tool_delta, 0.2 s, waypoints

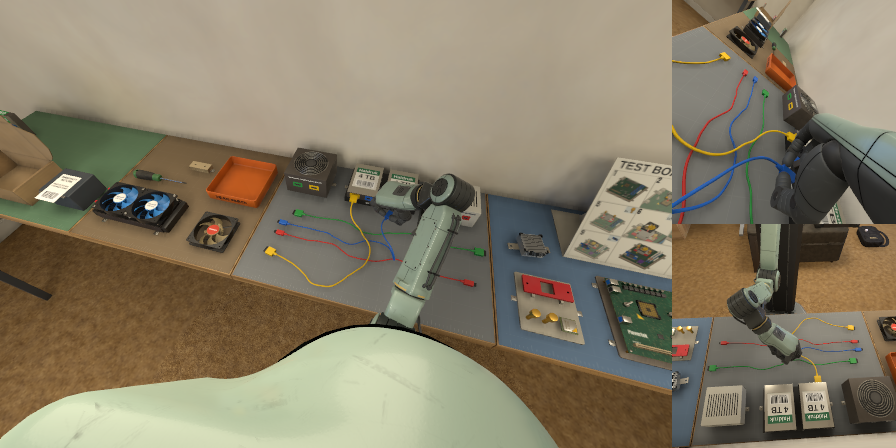R 156 660 514, 7 98 21, -79 -8 61, 2, tips 22 41 128, 24 70 130, 8 54 75, -13 51 67. Base. Head 23 54. Camera 743, 0 81 59, 100 0 0

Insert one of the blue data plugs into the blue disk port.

R510548525493502476498t502514493i502487492m500500500r500500500 B500500500
